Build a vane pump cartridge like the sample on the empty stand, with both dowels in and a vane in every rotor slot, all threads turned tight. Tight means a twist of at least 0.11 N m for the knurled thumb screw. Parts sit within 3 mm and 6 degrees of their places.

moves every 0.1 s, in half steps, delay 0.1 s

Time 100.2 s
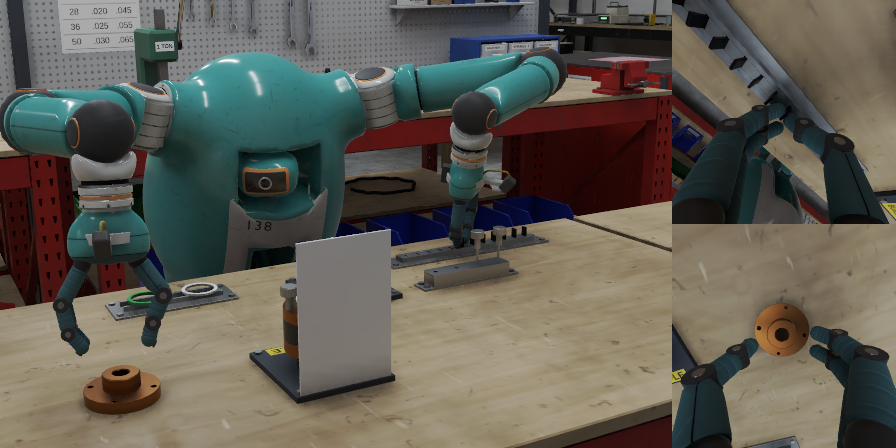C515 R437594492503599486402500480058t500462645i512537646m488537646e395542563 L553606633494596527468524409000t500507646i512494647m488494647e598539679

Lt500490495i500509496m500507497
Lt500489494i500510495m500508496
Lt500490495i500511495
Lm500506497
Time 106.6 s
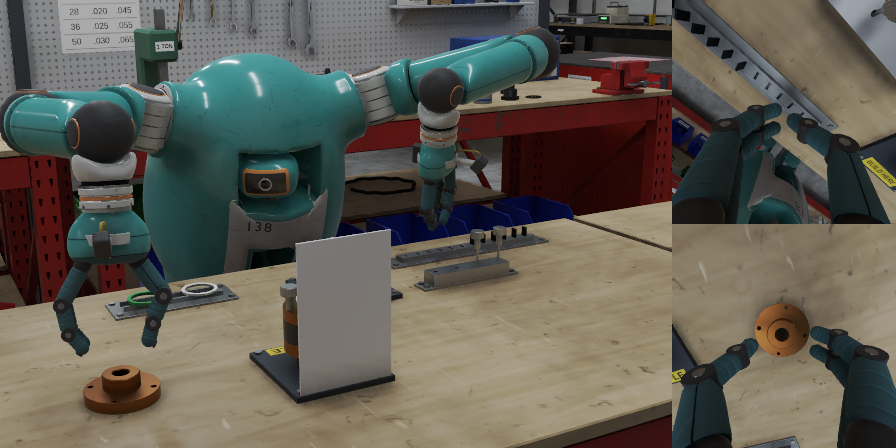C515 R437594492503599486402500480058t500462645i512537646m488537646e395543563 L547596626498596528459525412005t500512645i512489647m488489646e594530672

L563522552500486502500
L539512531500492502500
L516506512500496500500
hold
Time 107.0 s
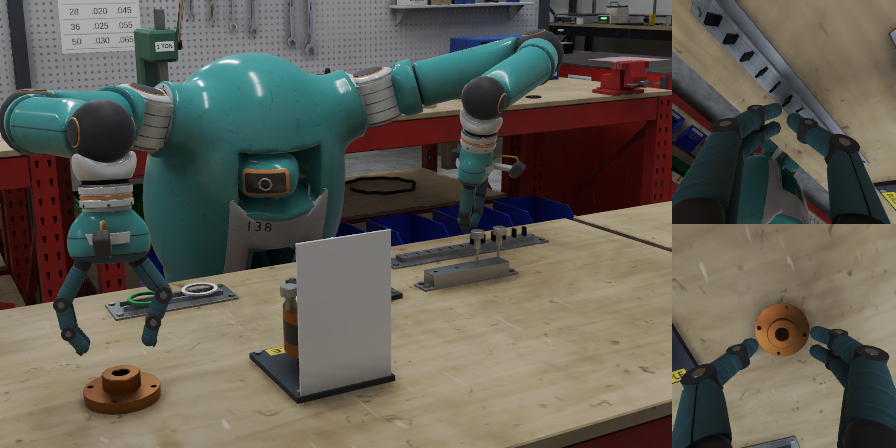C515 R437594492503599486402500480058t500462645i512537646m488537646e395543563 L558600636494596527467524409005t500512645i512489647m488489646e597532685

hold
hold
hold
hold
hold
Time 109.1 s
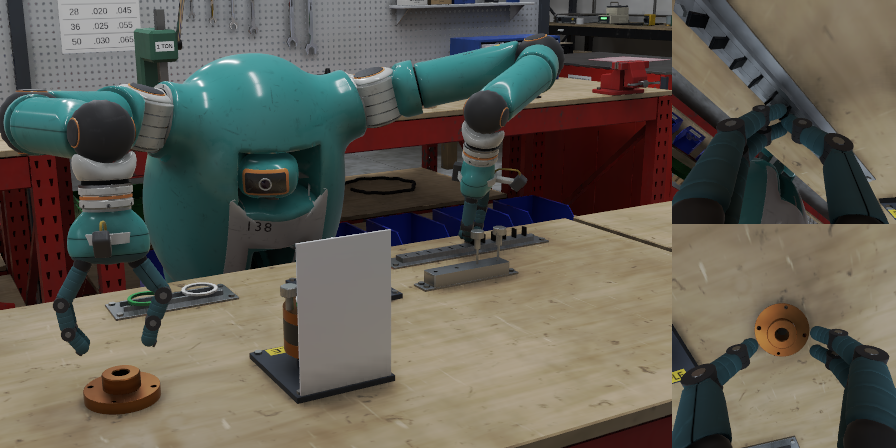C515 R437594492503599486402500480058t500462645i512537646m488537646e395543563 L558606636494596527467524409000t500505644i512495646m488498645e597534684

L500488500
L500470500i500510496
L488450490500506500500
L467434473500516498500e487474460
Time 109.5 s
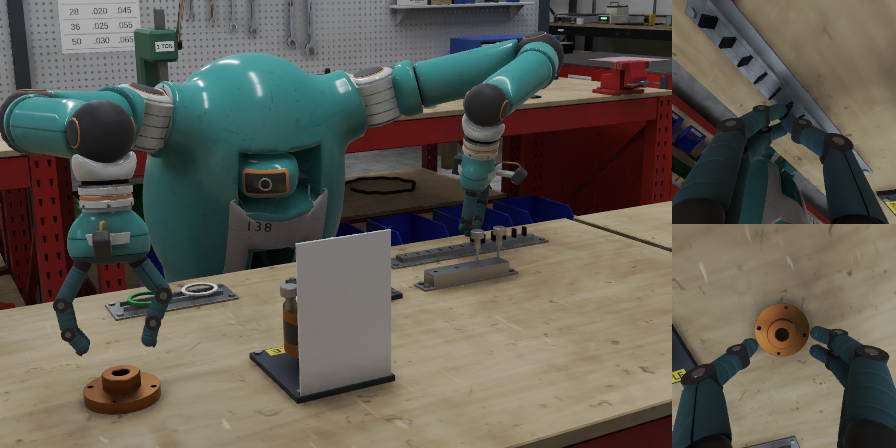C515 R437594492503599486402500480058t500462645i512537646m488537646e395543562 L558600635494596527466524409000t500505644i512495646m488498645e597532684

L445434454500528498500e476470425
L426442438500538498500e465470401
L416456430500542496500
L412464428500544496500
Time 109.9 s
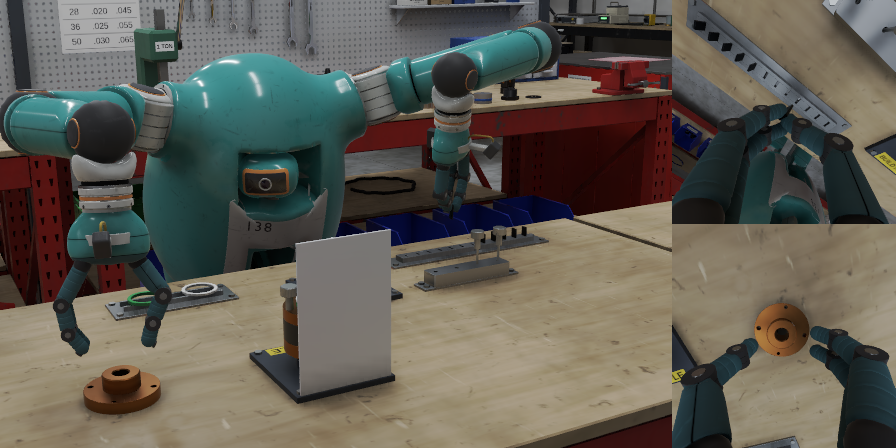C515 R437595492503599486402500480058t500462645i512537646m488537646e395543562 L543587623504596527445525420000t500505644i512495646m488498645e590526664

L410472428500544496500
L410478428500546498500
L410484426498546498500
L410488426498546496500e410486416
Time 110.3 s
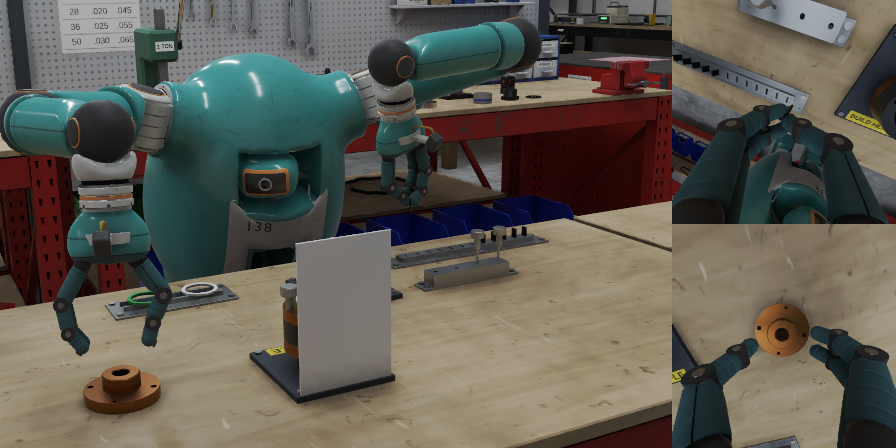C515 R437594492503599486402500480058t500462645i512537646m488537646e395543562 L524582607515596524422526444000t500505644i512495646m488498645e573524641

L410494428498546496500e400474429
L410500428496546498500e398478439
L428514440496536498500e419498452
L455528461498524498500
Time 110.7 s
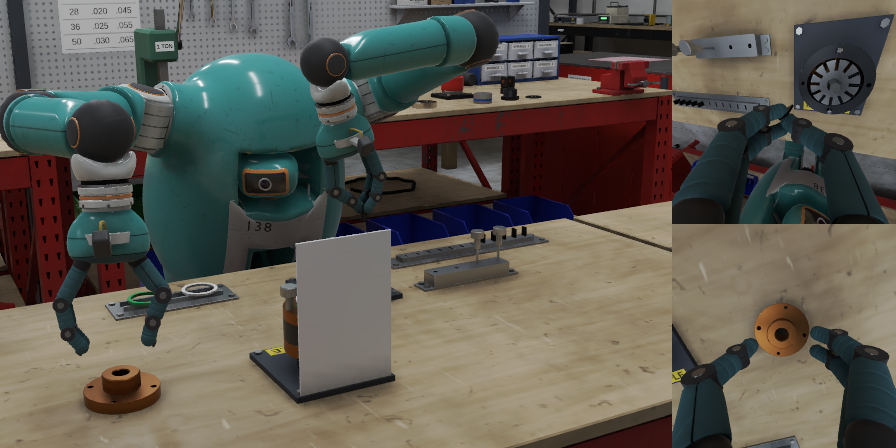C515 R437594492503599486402500480058t500462645i512537646m488537646e395543563 L506582593524596517409528470000t500505644i512495646m488498645e553521627

L479528481498512500500
L494516494
hold
hold
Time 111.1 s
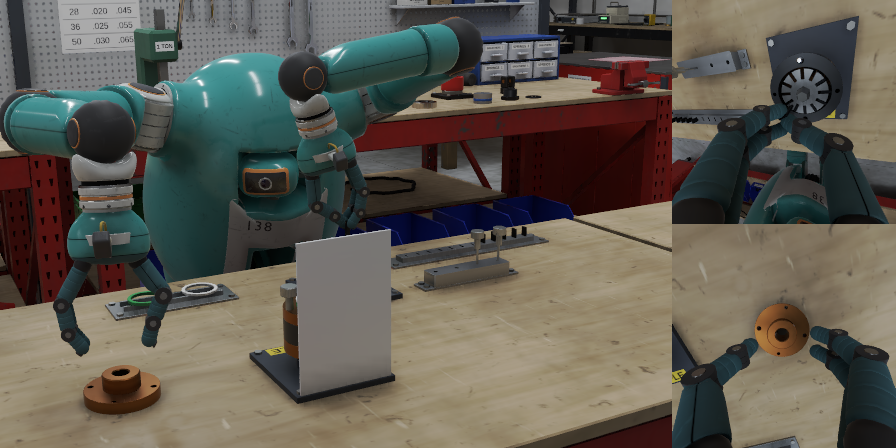C515 R437594492503599486402500480058t500462645i512537646m488537646e395543563 L503586590525596515407528475000t500505644i512495646m488498645e550523625

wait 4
L502502502
L506504502498498498500
L506508502496496496500t500491496i500511495
L502510500
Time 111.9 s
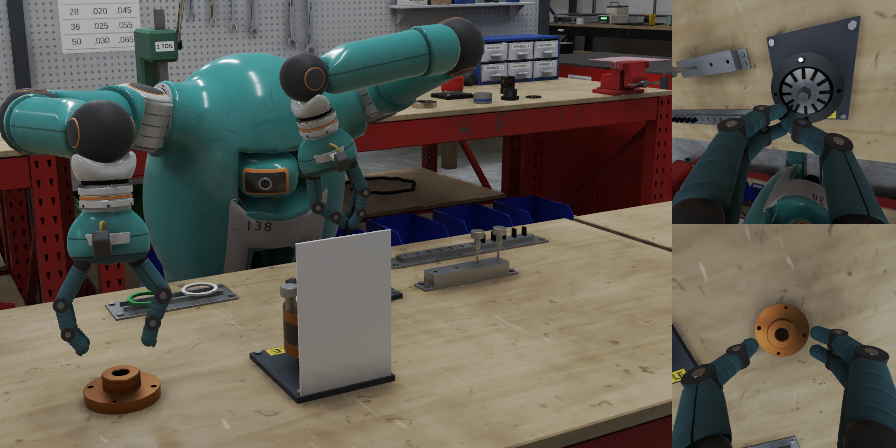C515 R437594492503599486402500480058t500462645i512537646m488537646e395542563 L504587590526596514408529474000t500505644i512495646m488498645e550523625

L500510500
L500510500
L500508500
L500506500
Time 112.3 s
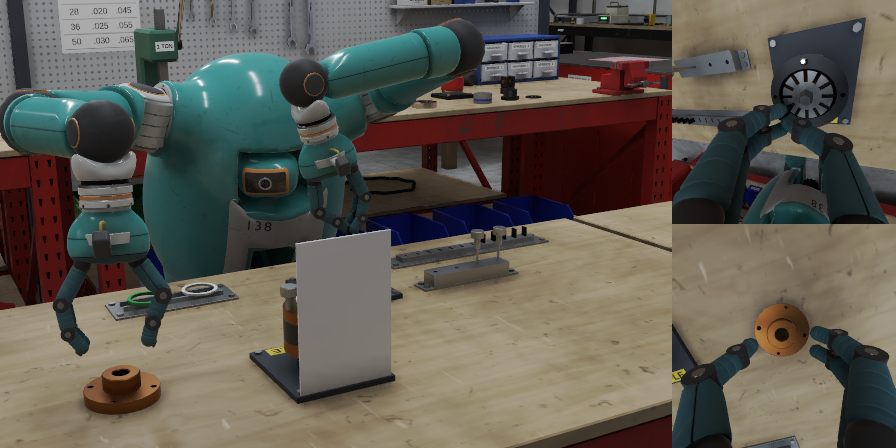C515 R437594492503599486402500480058t500462645i512537646m488537646e395542563 L504589590526596513408529473000t500505644i512495646m488498645e550524625

L500508500
L500510500
L500510500
hold
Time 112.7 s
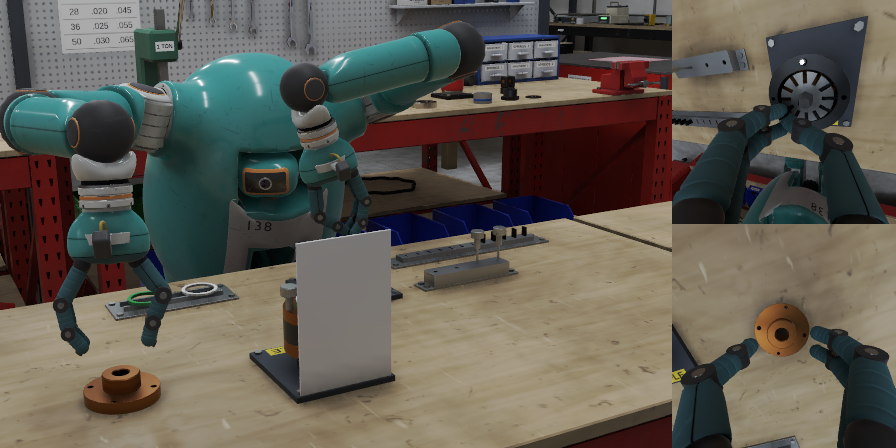C515 R437594492503599486402500480058t500462645i512537646m488537646e395542563 L504590590526596513408529473000t500505644i512495646m488498645e550525624

hold
hold
Lt500495498i500506497m500503499
Lt500499500i500501500m500501500
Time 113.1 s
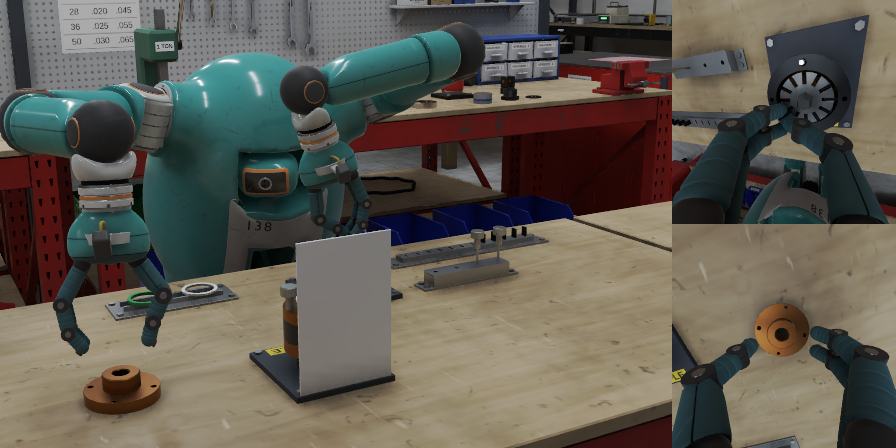C515 R437594492503599486402500480058t500462645i512537646m488537646e395542563 L504591590526596513408529473000t500505644i512495646m488498645e550525624

Lt500501500i500499500m500499500
Lt500503500i500498500m500497500
Lt500504499i500497499m500496499
Lm500497500
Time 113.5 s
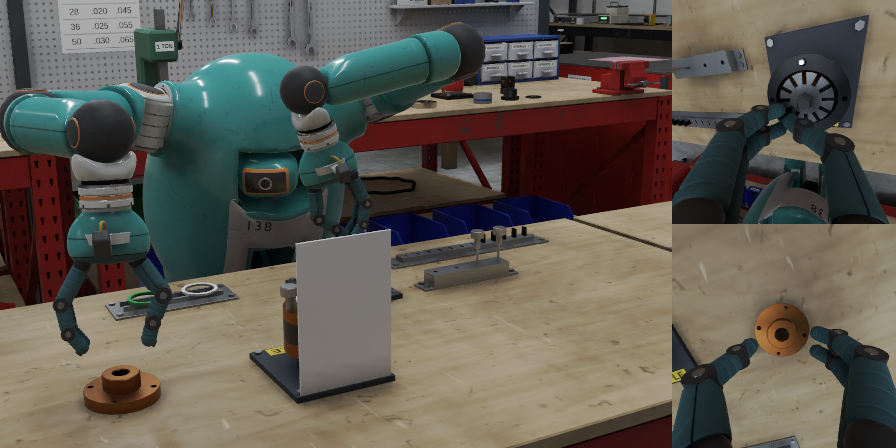C515 R437594492503599486402500480058t500462645i512537646m488537646e395542563 L504591590526596513408529473000t500508645i512492647m488495645e550525624

Li500498500
Lt500501501i500498501m500498501
L502492502t500501501i500498500m500497501
L508474506500496500500t500501501m500497501
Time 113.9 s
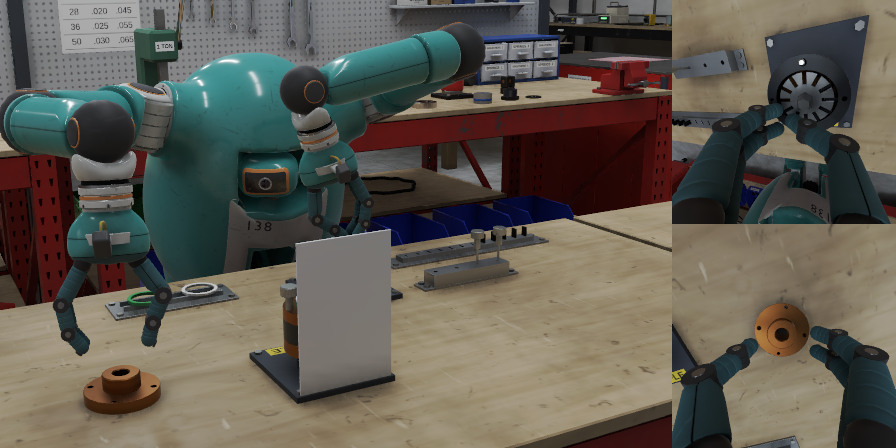C515 R437594492503599486402500480058t500462645i512537646m488537646e395543563 L504590590526596513408529473002t500511645i512490647m488492645e551525624

L529468523502486502500i500499500m500497501
L563484550502470504500t500501500
L590504570502458504500
L600516577504454504500e602502577
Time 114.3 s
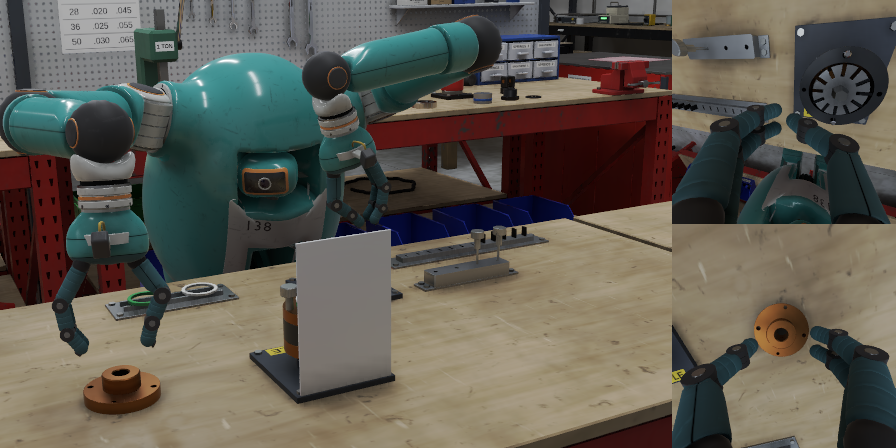C515 R437594492503599486402500480058t500462645i512537646m488537646e395543563 L516587600521596519415527456005t500512645i512489647m488490646e564523633

L600520579504454504500e597500589
L598522579502454504500
L598526579502454504500
L598528579502454504500
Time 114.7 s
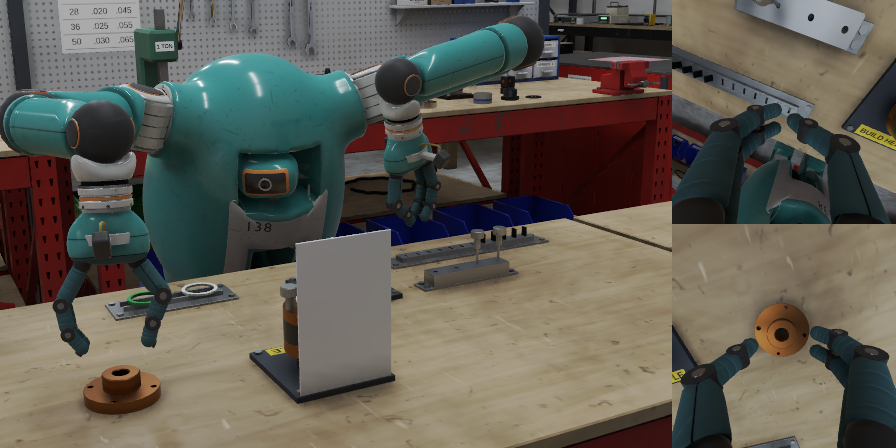C515 R437594492503599486402500480058t500462645i512537646m488537646e395543563 L537592617510596525434525430005t500512645i512489647m488490646e584525654

L598530577502456504500
L596530577502456504500e550512629
L588526572502460504500
L572520558500468504500
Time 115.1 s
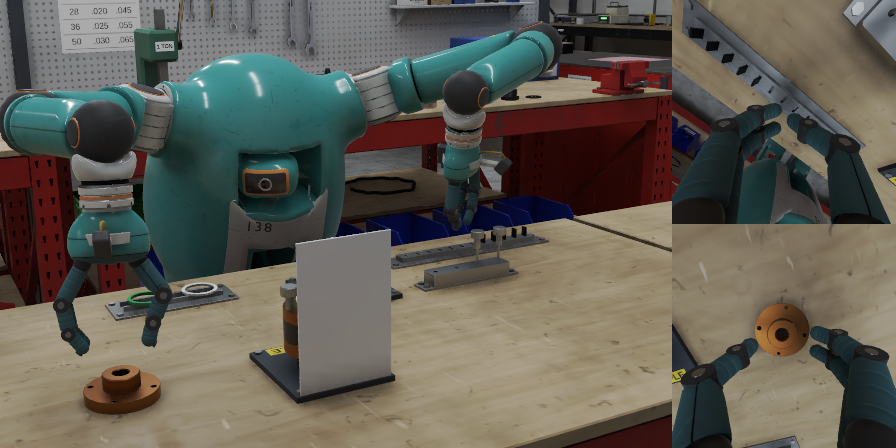C515 R437594492503599486402500480058t500462645i512537646m488537646e395543563 L558598633498596528459524412005t500512645i512489647m488490646e595528681

L545516537500478502500
L520508515
hold
hold
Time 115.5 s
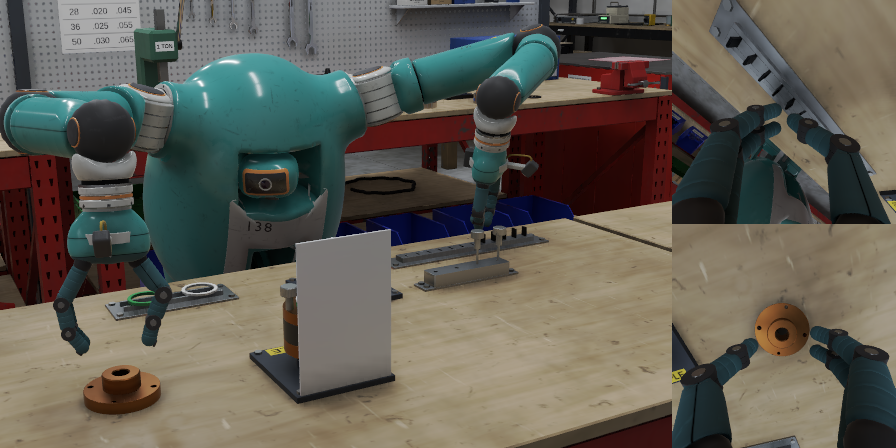C515 R437594492503599486402500480058t500462645i512537646m488537646e395543563 L564600638494596527468524408005t500512645i512489647m488490646e597529690

hold
hold
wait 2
L500512500
L500524500
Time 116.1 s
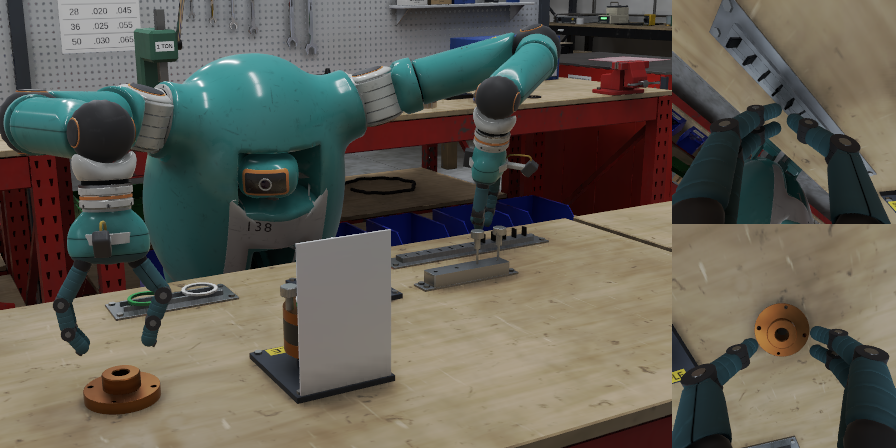C515 R437594492503599486402500480058t500462645i512537646m488537646e395543563 L564600638494596527467524408005t500512645i512489647m488490646e597530689

L500526500
L500522500
hold
L500504500
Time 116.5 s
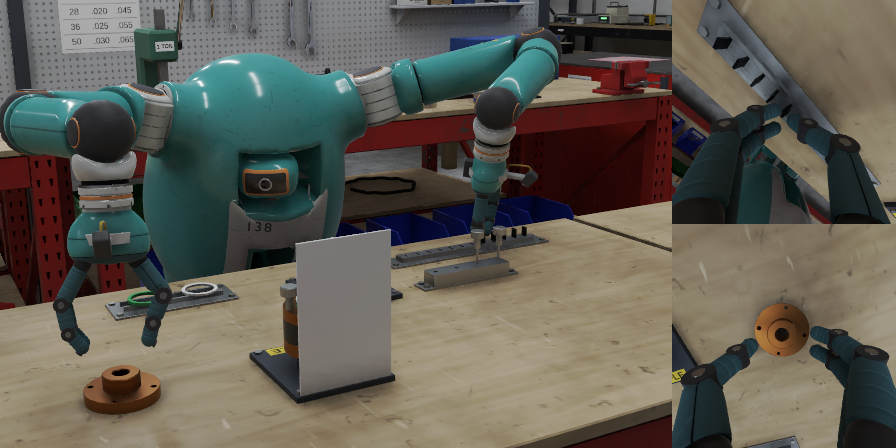C515 R437594492503599486402500480058t500462645i512537646m488537646e395543562 L564605638494596527467524409005t500512645i512489647m488490646e597531688

hold
L500500500t500496500i500505500m500504500
hold
Lt500496500i500505500m500504500
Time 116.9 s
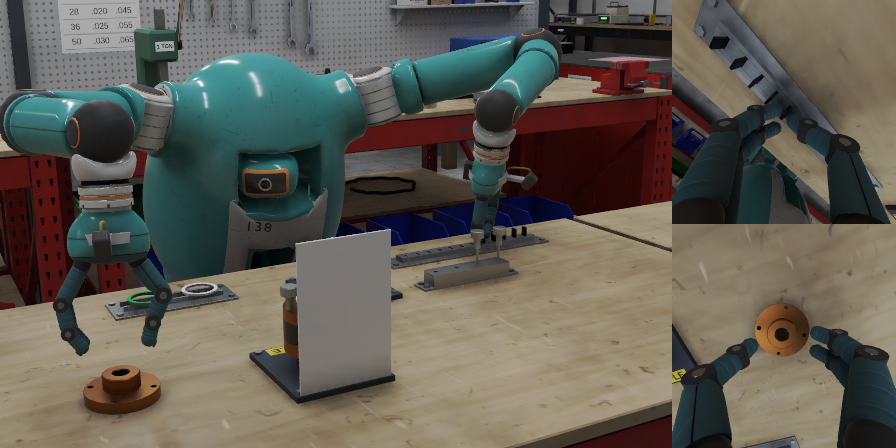C515 R437594492503599486402500480058t500462645i512537646m488537646e395543563 L563605638494596527467524409002t500510645i512491647m488491646e597531688

Lt500496500i500504500m500504500
Lt500496498i500504498m500503499
Lt500492496i500507496m500505497
Lt500490494i500510495m500507496
